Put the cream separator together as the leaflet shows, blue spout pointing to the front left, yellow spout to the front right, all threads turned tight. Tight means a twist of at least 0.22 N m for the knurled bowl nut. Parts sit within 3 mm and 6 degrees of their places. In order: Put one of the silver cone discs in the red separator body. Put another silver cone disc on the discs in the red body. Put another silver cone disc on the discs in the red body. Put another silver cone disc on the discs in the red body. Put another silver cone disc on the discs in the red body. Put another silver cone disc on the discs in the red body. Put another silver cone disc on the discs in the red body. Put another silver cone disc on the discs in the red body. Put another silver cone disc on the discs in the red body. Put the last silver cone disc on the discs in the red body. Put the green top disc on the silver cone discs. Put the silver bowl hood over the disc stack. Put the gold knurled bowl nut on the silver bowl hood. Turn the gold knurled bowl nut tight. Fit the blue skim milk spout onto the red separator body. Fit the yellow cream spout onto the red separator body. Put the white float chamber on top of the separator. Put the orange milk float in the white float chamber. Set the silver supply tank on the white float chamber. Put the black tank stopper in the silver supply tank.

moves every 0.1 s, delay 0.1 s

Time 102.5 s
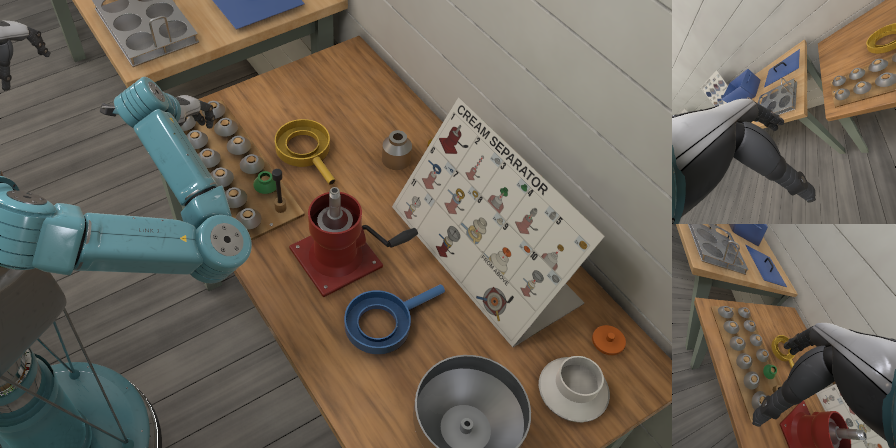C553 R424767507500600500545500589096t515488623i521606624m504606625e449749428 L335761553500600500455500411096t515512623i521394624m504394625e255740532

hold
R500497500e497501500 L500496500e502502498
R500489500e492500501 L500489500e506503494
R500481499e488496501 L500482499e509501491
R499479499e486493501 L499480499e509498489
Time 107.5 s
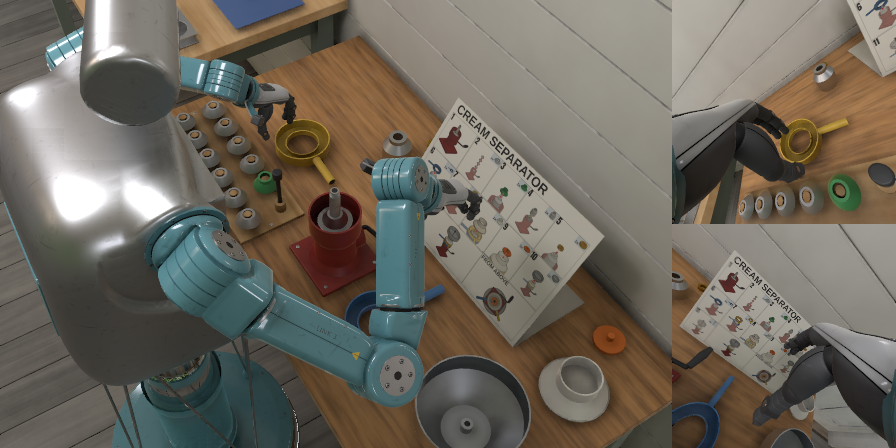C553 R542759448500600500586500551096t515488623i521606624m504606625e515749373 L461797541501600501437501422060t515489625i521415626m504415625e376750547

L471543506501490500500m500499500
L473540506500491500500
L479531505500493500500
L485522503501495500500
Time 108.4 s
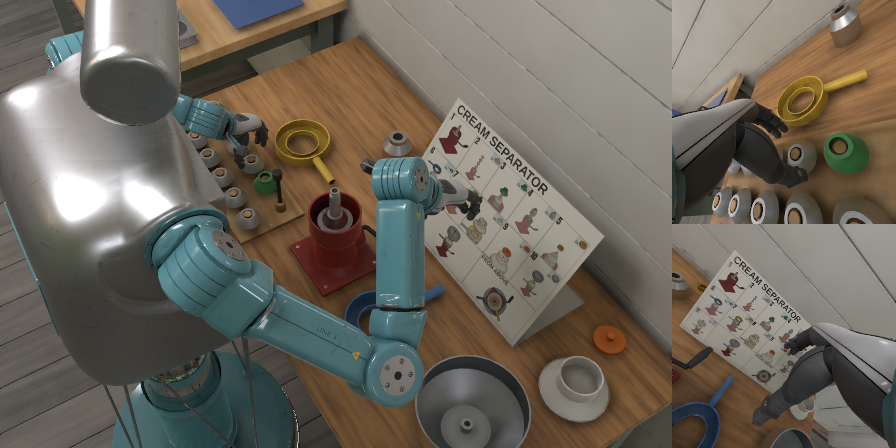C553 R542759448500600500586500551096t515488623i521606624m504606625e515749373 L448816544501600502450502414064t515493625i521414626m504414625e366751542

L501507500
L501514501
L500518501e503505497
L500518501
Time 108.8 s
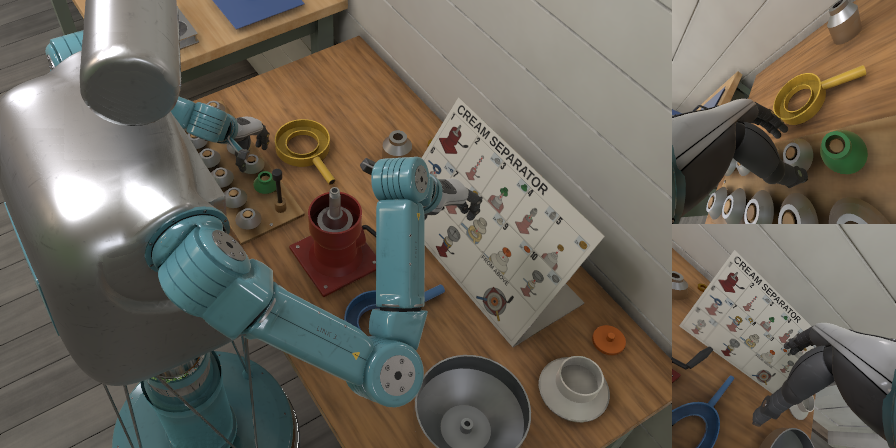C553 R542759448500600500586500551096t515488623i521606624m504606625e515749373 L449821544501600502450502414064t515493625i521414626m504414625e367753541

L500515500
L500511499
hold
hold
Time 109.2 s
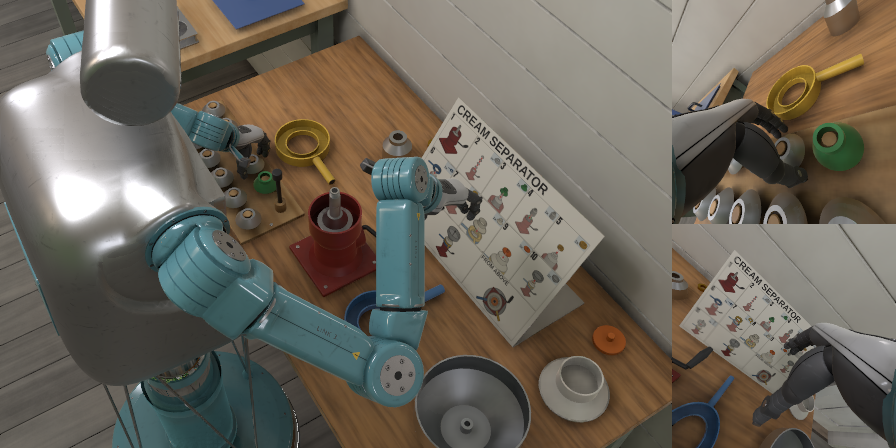C553 R542759448500600500586500551096t515488623i521606624m504606625e515749374 L449826544501600502450502414064t515493625i521414626m504414625e368755539

hold
Lt500495500i500503500m500505500
hold
Li500503500m500505500
Lt500496500i500504500m500504500
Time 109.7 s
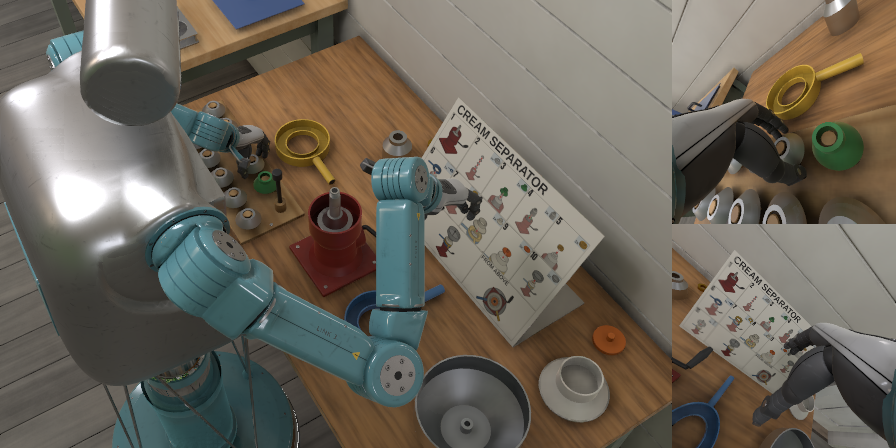C553 R542759448500600500586500551096t515488623i521606624m504606625e515749374 L449826544501600502450502414057t515489625i521416626m504418625e368755539

Lt500501500m500501500
Li500504500
Lt500497500i500501500m500502500
hold
L500495500t500495500
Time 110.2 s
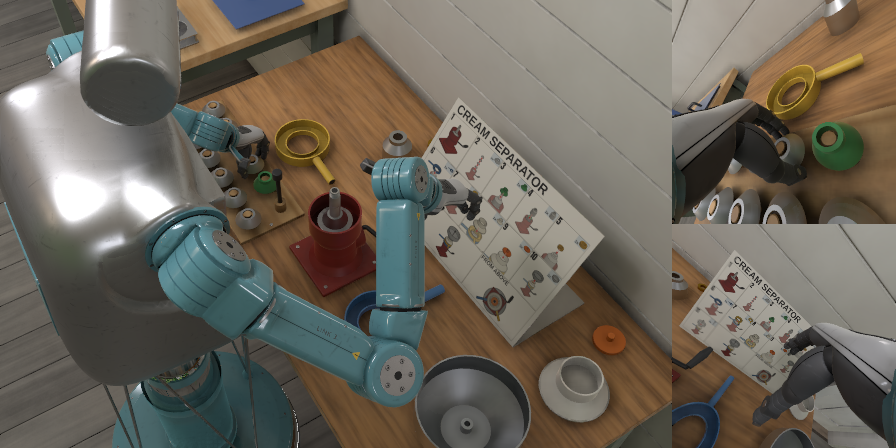C553 R542759448500600500586500551096t515488623i521606624m504606625e515749374 L449826544501600502450502414055t515489625i521420626m504419626e368755539

L500485500i500501500m500503500
L503475499500501501500m500503499
L509470497500502501500m500504499
L518469493500505500500t500496499
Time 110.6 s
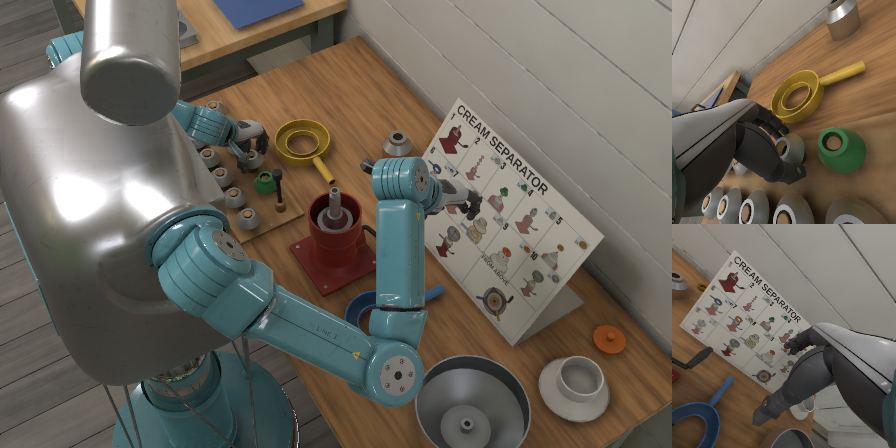C553 R542759448500600500586500551096t515488623i521606624m504606625e515749374 L449818544501600502449502414054t516488625i521420626m504419625e368753542

L529470487500508500500
L537472482500511500500e529509503
L540473478500512500500
L538473476499512500500
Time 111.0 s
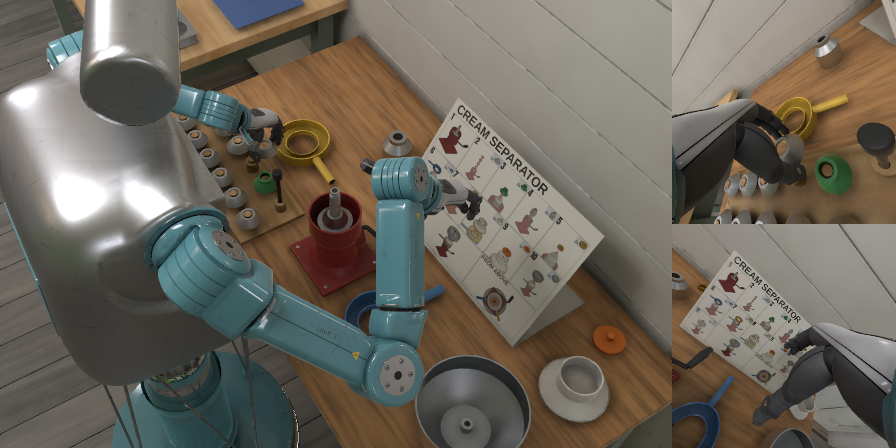C553 R542759448500600500586500551096t515488623i521606624m504606625e515749374 L462806538501600502438502421053t516488624i521420626m504419625e379756543

L536473473499512500500
L534472471500513500500
L533472469500513500500
L530472467500513500500e541504494
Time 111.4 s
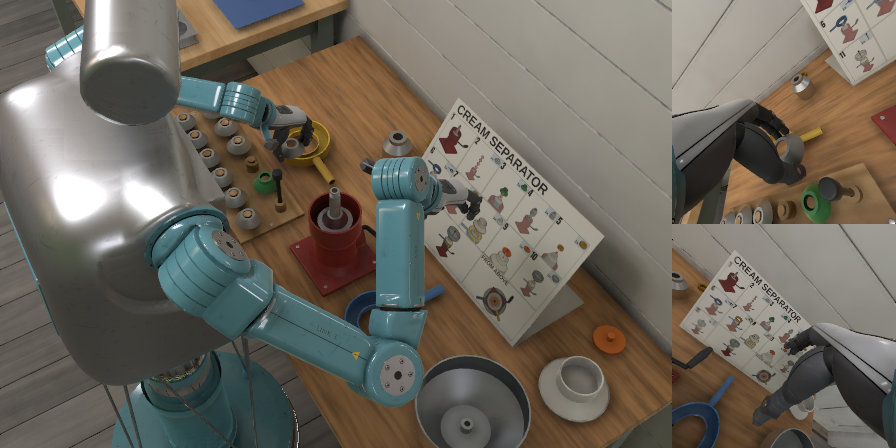C553 R542759448500600500586500551096t515488623i521606624m504606625e515749374 L477794526501600501425502434053t516488624i521420626m504419625e395760540

L527472464499513500500e541502493
L524472462499512499500e541501491
L522472461500512499500e541500488
L519472459500513500500e540498485
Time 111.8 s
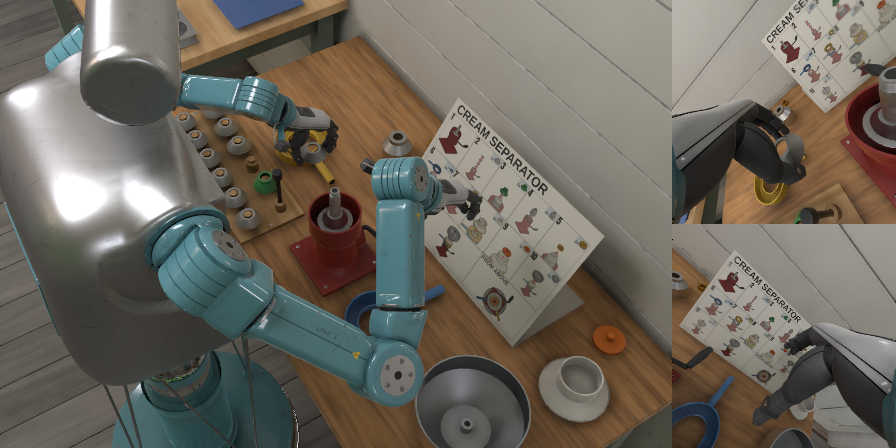C553 R542759448500600500586500551096t515488623i521606624m504606625e515749374 L489781509502600501413502450053t516488624i521420626m504419625e412761537

L516473457500513500500t499496500e539496483
L513478456500512500500
L511485456499512500500
L509492461499510500500
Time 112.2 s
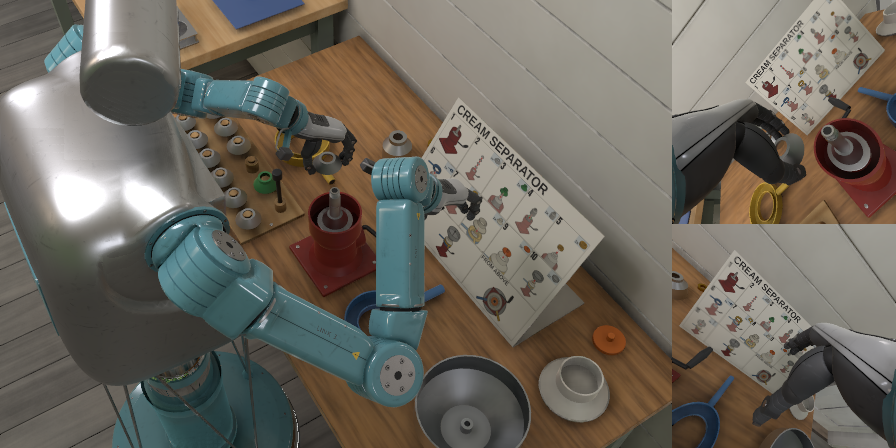C553 R542759448500600500586500551096t515488623i521606624m504606625e515749374 L495772490502600501406502467053t515488624i521420626m504419625e427760528

L506497470500508500500
L502500481500505500500
L501500492
L500500498
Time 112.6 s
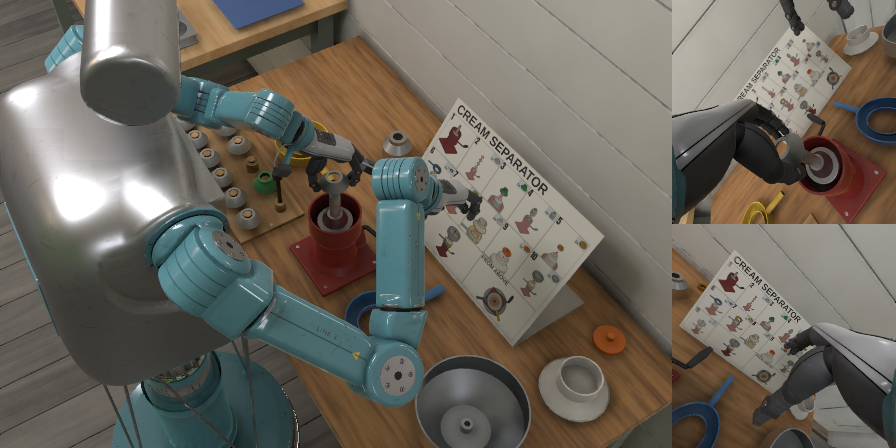C553 R542759448500600500586500551096t515488623i521606624m504606625e515749374 L497771481502600501403502475053t515488624i521420626m504419625e432760524

hold
hold
L500509500500500499500
L500518500
L500524500501500499500
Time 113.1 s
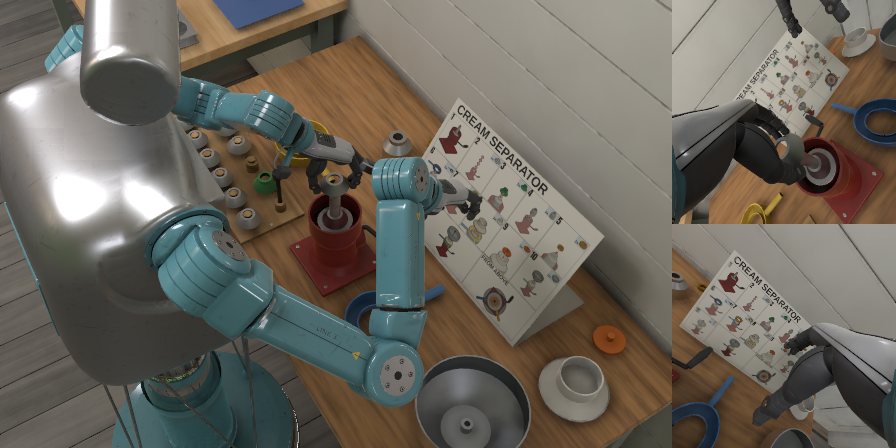C553 R542759448500600500586500551096t515488623i521606624m504606625e515749373 L497774481502600500403502475053t515488624i521420626m504419625e430761524

L500525499
L499526499
L500526500e488505503
L500525500e489504503
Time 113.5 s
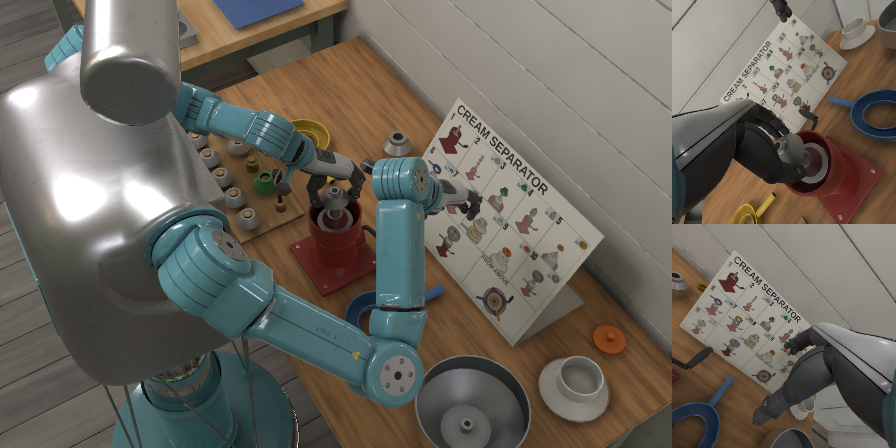C553 R542759448500600500586500551096t515488623i521606624m504606625e515749373 L497784481503600501403503475053t515488624i521420626m504419625e424764524

L500522501e491504501
L500515500e493503500
L500510500
hold
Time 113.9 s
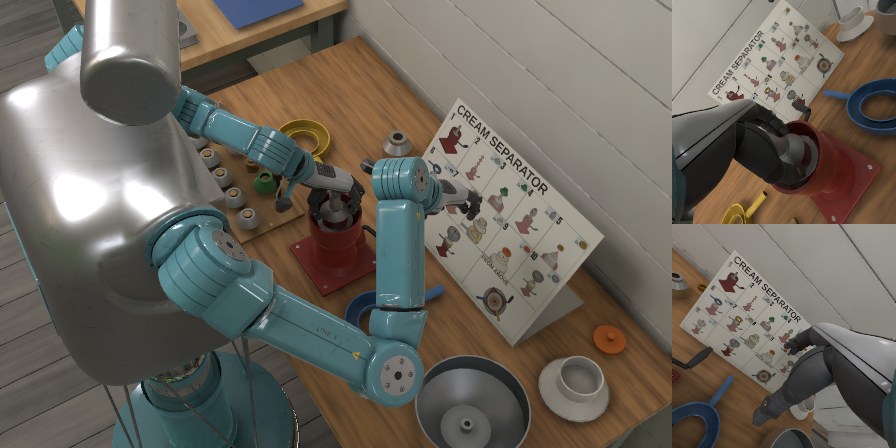C553 R542759448500600500586500551096t515488623i521606624m504606625e515749373 L497793481503600501403503475053t515488624i521420626m504419625e421765525

hold
L500500500
hold
Lt499497500m500502500
Lt500499500m500501500
L500497500t500501500i500499500m500499500
L500488500t500501500i500498500m500499500
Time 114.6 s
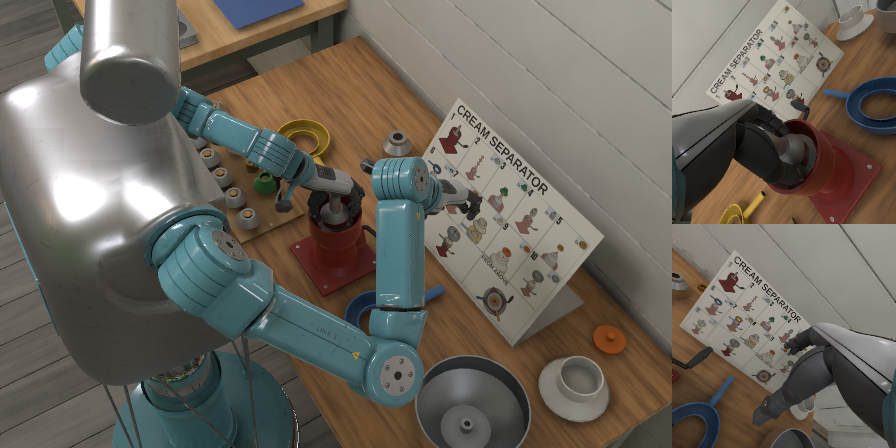C553 R542759448500600500586500551096t515488623i521606624m504606625e515749373 L497793481503600501403503475054t515489624i521420626m504419626e421765525

L500478501t500502500i500497500m500498500
L497473506t500503500i500497500m500497500
L493474515500501500500t500504500i500495500m500496500
L486488529500503500500
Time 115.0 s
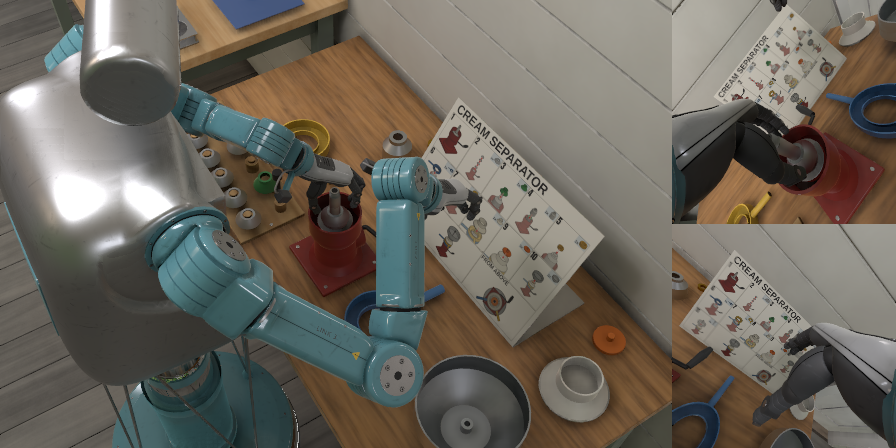C553 R542759448500600500586500551096t515488623i521606624m504606625e515749373 L495783484503600501403503475061t515492624i521416626m504415626e423763527

L480504541500504500500t500501500e464490536
L474513546500504500500
L471515545500504501500
L468516542500505501500
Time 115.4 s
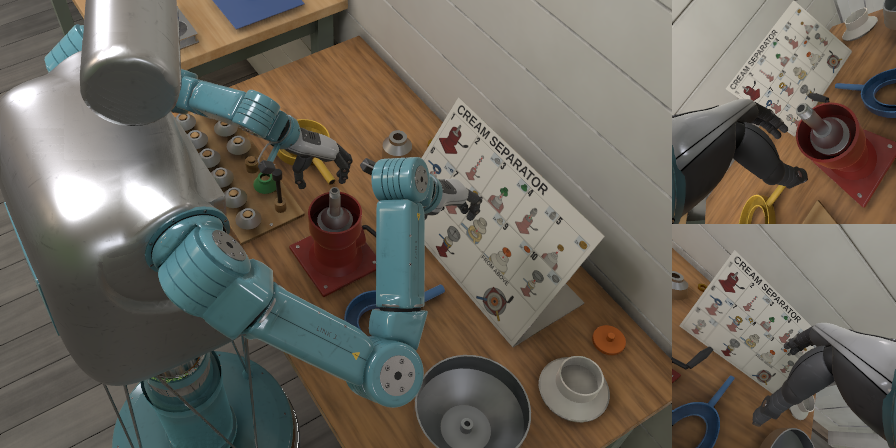C553 R542759448500600500586500551096t515488623i521606624m504606625e515749373 L485786502503600501402503481064t515493624i521414626m504414626e405758542

L466517540500505500500
L463519537500504500500
L461521534499504501500
L460523530500505501500
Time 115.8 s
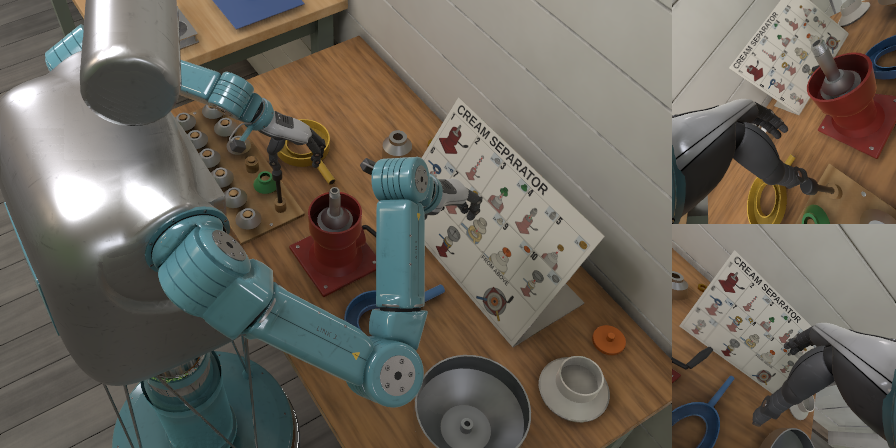C553 R542759448500600500586500551096t515488623i521606624m504606625e515749373 L472793516503600501401503487064t515493624i521413626m504414626e381746551

L458525527500504500500
L457526523500504500500
L455527520499504501500
L454526518500504501500
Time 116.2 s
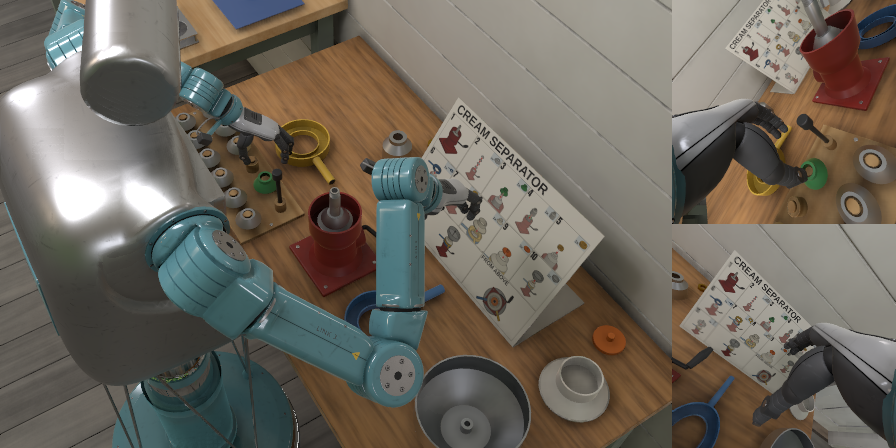C553 R542759448500600500586500551096t515488623i521606624m504606625e515749373 L454803527502600500400502494064t515493624i521413626m504414626e364730555

L454526515500504500500
L457527511500504500500
L463528508
L475528504500502501500
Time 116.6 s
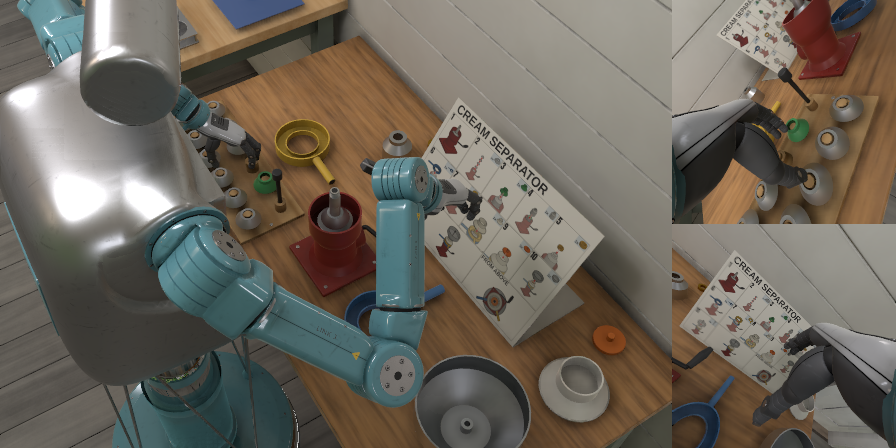C553 R542759448500600500586500551096t515488623i521606624m504606625e515749373 L436815533502600500400502499064t515493624i521413626m504414626e358721554

L487527501
L496522500
L499515500
L500508500
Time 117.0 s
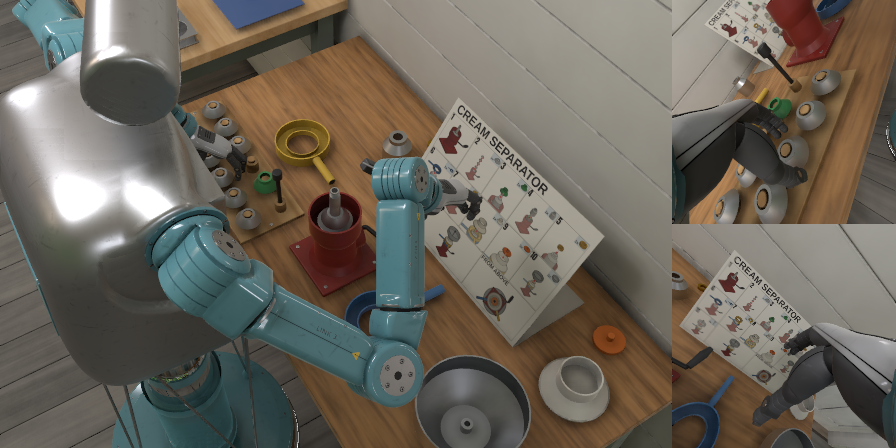C553 R542759448500600500586500551096t515488623i521606624m504606625e515749373 L430825533502600500400502501064t515493624i521413626m504414626e357727552

hold
hold
hold
Lt500494501i500504500m500505500
Lt500494500i500508499
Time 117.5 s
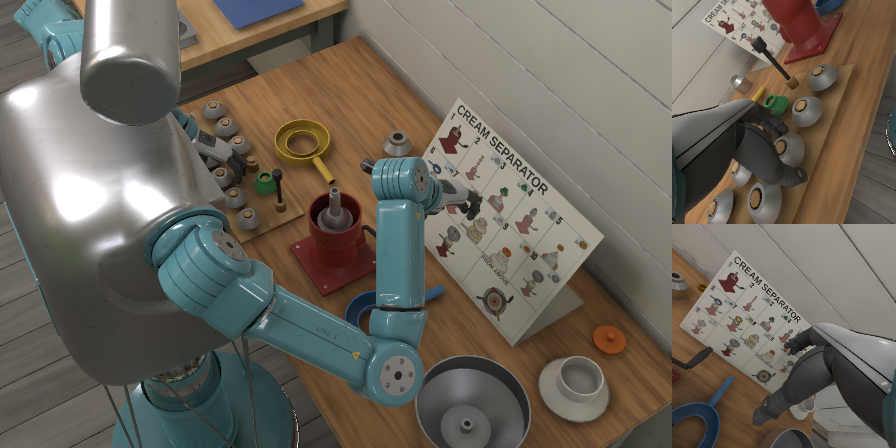C553 R542759448500600500586500551096t515488623i521606624m504606625e515749374 L430826533502600500400502501062t515491624i521414626m504415626e357728552

Li500503500m500505500
Lt500496500i500504500m500504500
Lt500498500i500502500m500501500
Lt500497500
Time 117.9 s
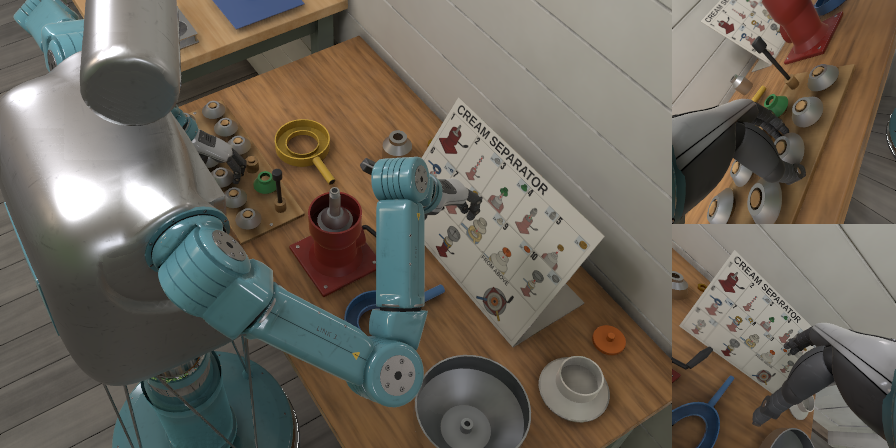C553 R542759448500600500586500551096t515488623i521606624m504606625e515749374 L430826533502600500400502501053t515488625i521420626m504419626e357728552

L500494500t500496500i500503500m500502500
L501483500
L504474500
L509469499m500503499
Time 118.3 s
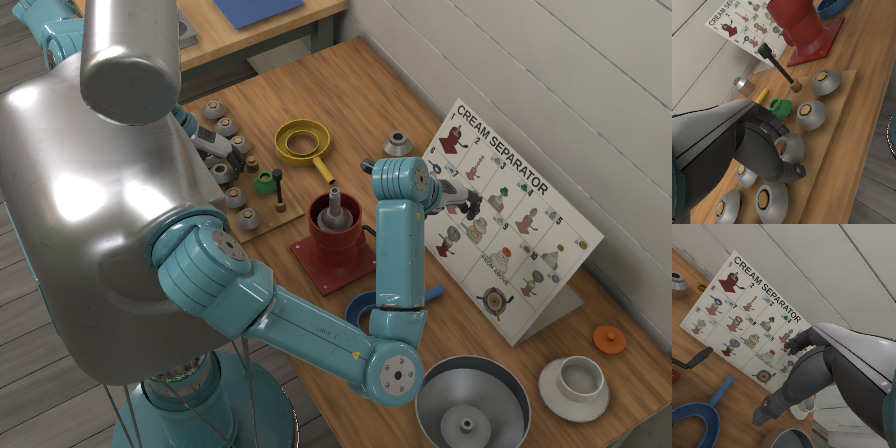C553 R542759448500600500586500551096t515488623i521606624m504606625e515749374 L432818533502600500400502500052t515487625i521421626m504419626e357723554

L521468496
L534469493
L542471490
L544472487e518523502
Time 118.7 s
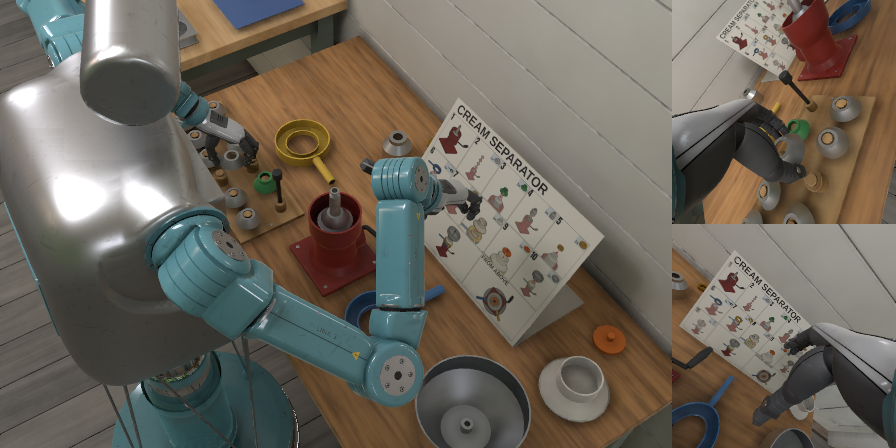C553 R542759448500600500586500551096t515488623i521606624m504606625e515749374 L446805530501600500400501500052t515488625i521421626m504420625e361722556

L544472484e523526502
L543471482
L542471478
L541472476
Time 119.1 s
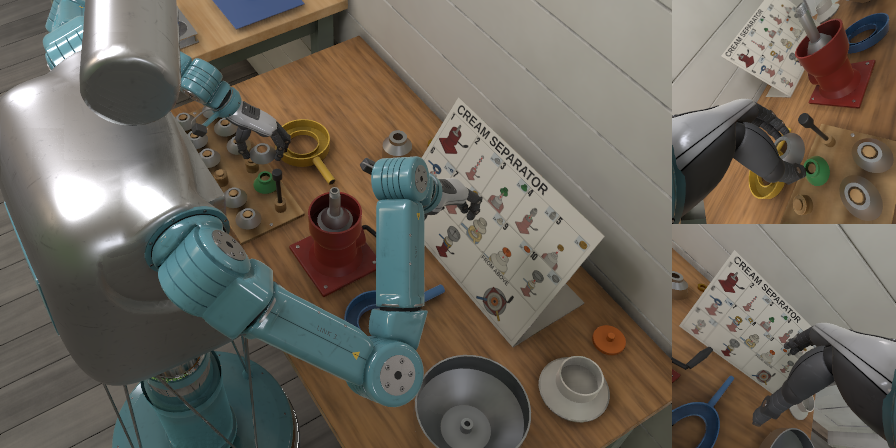C553 R542759448500600500586500551096t515488623i521606624m504606625e515749373 L464793522501600500400501501052t515488625i521421626m504420625e372735556

L539473473500500499500
L537473471
L536473468
L534474466
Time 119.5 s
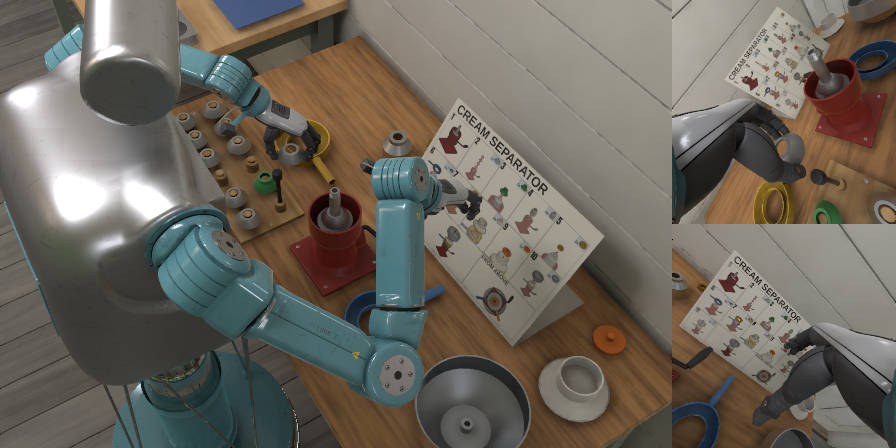C553 R542759448500600500586500551096t515488623i521606624m504606625e515749374 L480782509502600500400502501052t515488625i521421626m504420625e393747552

L531475463
L528475461
L526478459e556506477
L524485458e551504474
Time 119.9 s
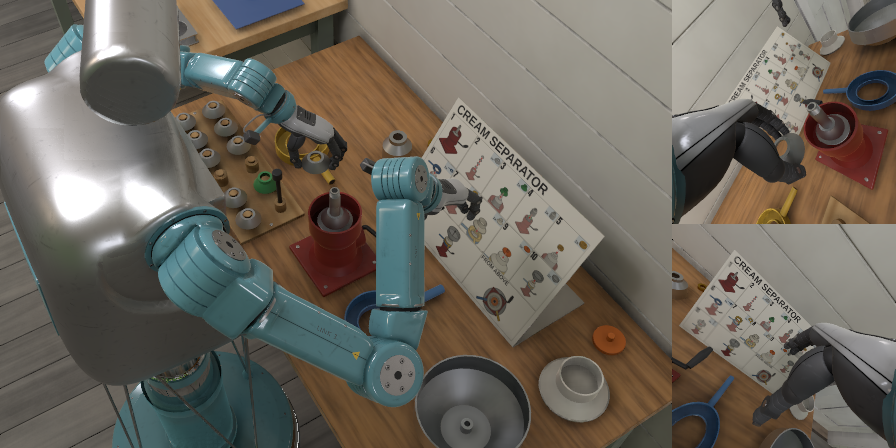C553 R542759448500600500586500551096t515488623i521606624m504606625e515749374 L491772493502600500400502501052t515488625i521421626m504420625e417753543

L519491462e540503474
L513496470e527503479
L508499481
hold
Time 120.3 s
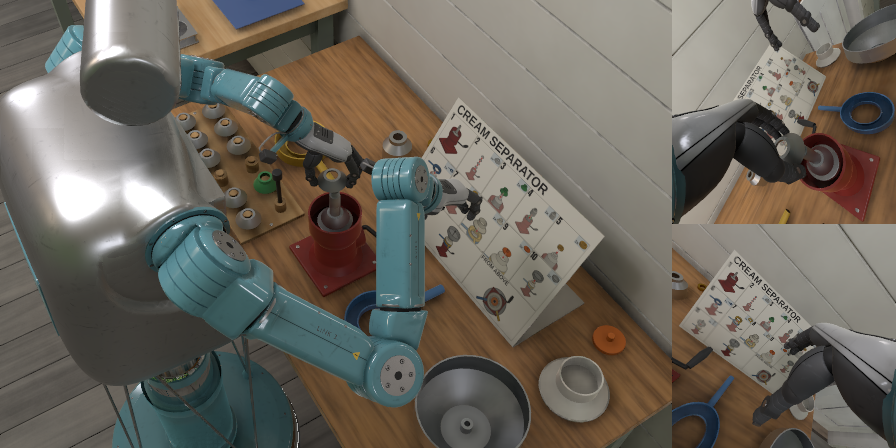C553 R542759448500600500586500551096t515488623i521606624m504606625e515749374 L496771482502600500400502500052t515488625i521421626m504420625e430754534

L501500498
L500500500
hold
L500505500499500500500
L500513500498500501500
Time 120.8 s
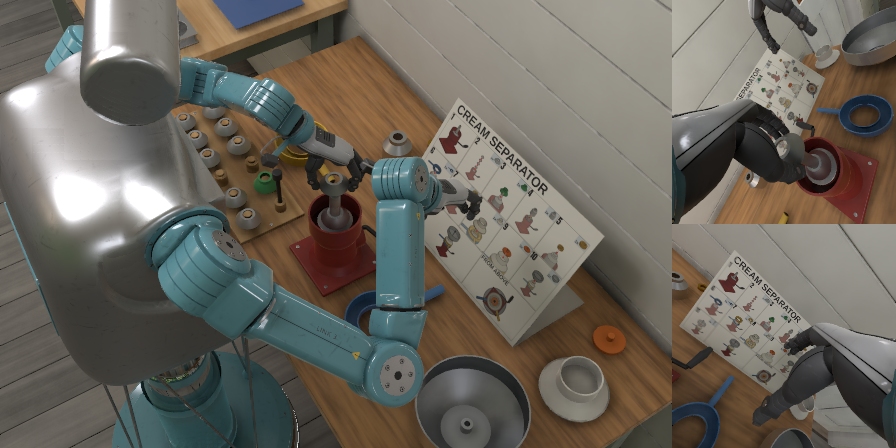C553 R542759448500600500586500551096t515488623i521606624m504606625e515749374 L497772481502600499400502501052t515488625i521421626m504420625e430754534

L500521500498500501500
L500525500
L500526500
L500527500
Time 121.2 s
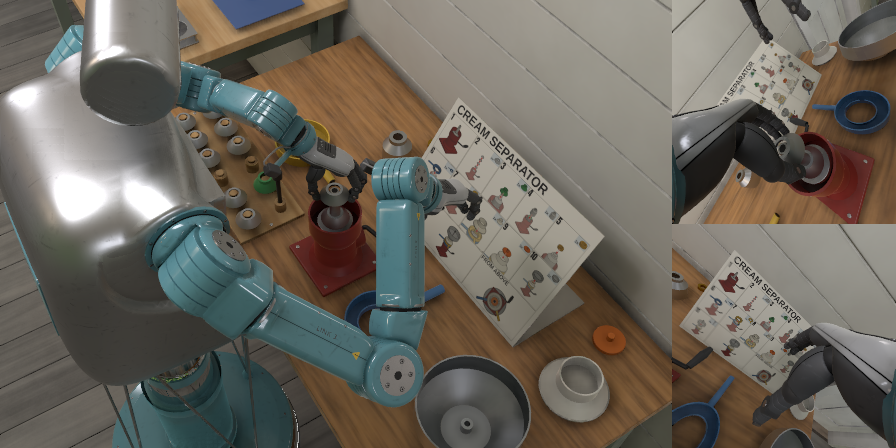C553 R542759448500600500586500551096t515488623i521606624m504606625e515749373 L497783481501600498400501500052t515488625i521421626m504420625e425758533

L500526500
L500523500
L500518500
L500513500
